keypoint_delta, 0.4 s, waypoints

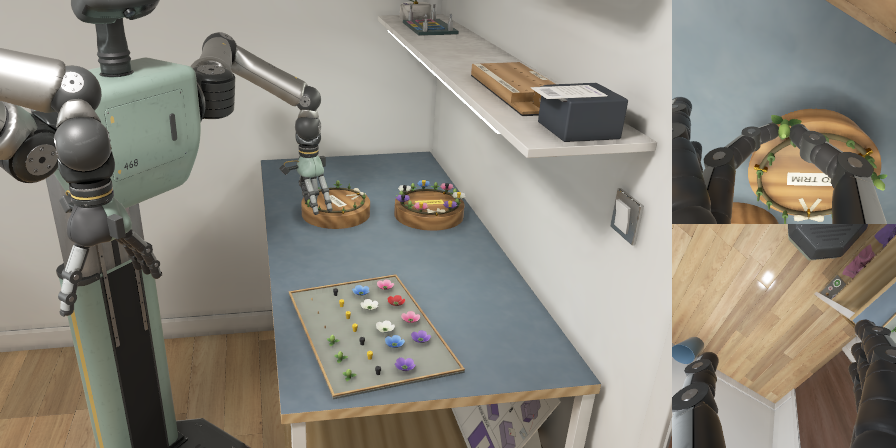R -360 551 895, 0 100 0, 60 0 80, 126, tips 0 -75 145, 23 74 147, 0 74 147, -23 74 147. L -86 843 1858, 0 100 0, -47 0 88, 8, tips 0 14 144, 23 -89 140, 0 -12 146, -23 -88 140. Base. Camera 944, 0 45 89, 100 1 0

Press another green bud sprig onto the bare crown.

R500500500500501500499500500 L490498587504500493496500508t500496498i500500500m500504499r500500500 B500500499
